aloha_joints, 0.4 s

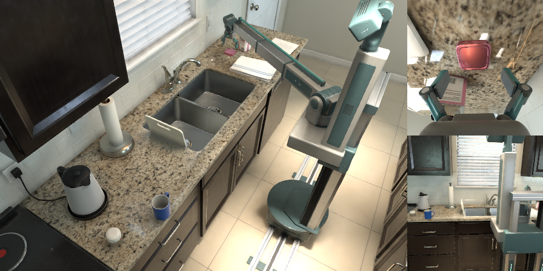R joints 30 92 264 264 -10 -86 60, 904 -540 65, 0 -20 -98, 100 0 0, 96. Torso joints 684. Camera -81 1452 1281, 37 -61 -70, -85 -53 1
[0.524, 1.599, 0.264, 0.264, -0.178, -1.495, 1.048, 1.00, 0.684]

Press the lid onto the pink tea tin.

[0.526, 1.564, 0.263, 0.263, -0.178, -1.460, 1.052, 1.00, 0.684]
